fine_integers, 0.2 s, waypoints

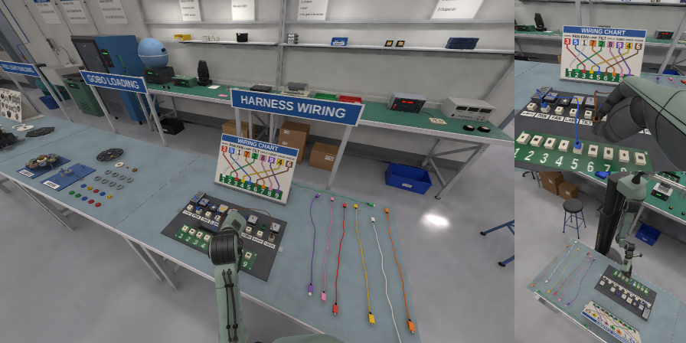R 471 -297 945, 54 6 -84, 16 -99 3, 0, tips 19 45 149, 22 70 151, 8 54 76, -13 52 67. Base. Head -49 39. Camera 86 -65 1584, 51 -59 -63, -75 -66 0
47091,-29658,94543,-29896,-2557,-8831,0,1908,4499,14863,2222,7007,15069,802,5421,7589,-1343,5188,6738,0,0,0,-8554,6804

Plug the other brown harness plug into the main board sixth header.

47092,-29659,94544,-29897,-2557,-8832,0,2079,6159,14287,2440,5392,14514,801,5420,7576,-1342,5197,6741,-5,0,0,-8480,6797
